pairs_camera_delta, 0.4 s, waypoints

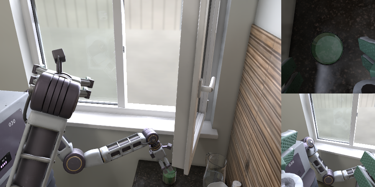R -215 -39 656, -25 -19 95, 92 25 29, 112. L 144 408 1351, 41 79 46, 20 42 -89, 110. Camera 1077, 0 -90 -43

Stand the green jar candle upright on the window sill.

R: position x=+1 y=+0 z=+0 | L: position x=+22 y=+52 z=+29 rotation rx=-0.2 ry=-0.8 rz=+1.6 grip=-3
